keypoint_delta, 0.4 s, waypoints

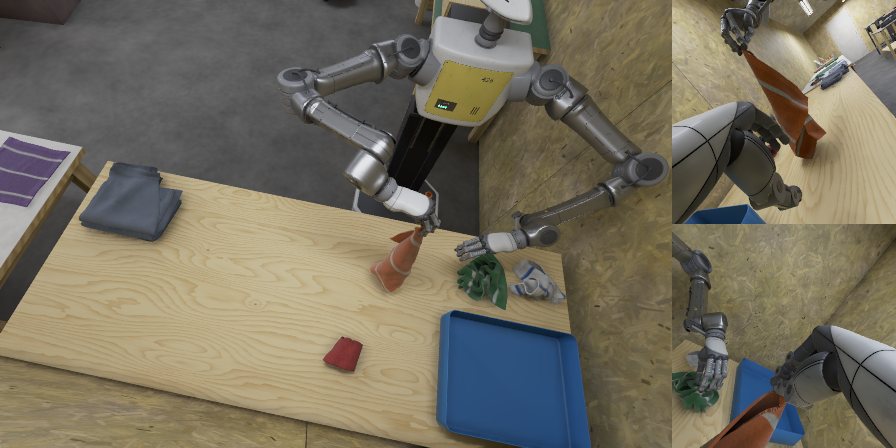R 290 737 348, 44 86 -24, 76 -50 -40, 0, tips 18 49 132, 26 55 136, 7 60 135, -12 51 132. L 520 978 367, -49 87 -10, 85 50 18, 60, tips 12 -13 134, 25 -88 136, 6 -89 135, -11 -89 131. Base. Camera 1150, 7 90 42, 100 -8 0

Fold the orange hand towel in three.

R500500500t505537477i493475487m499486493r500501500 L500500500496498499504502501t500500500i500500500m500500500r500500500
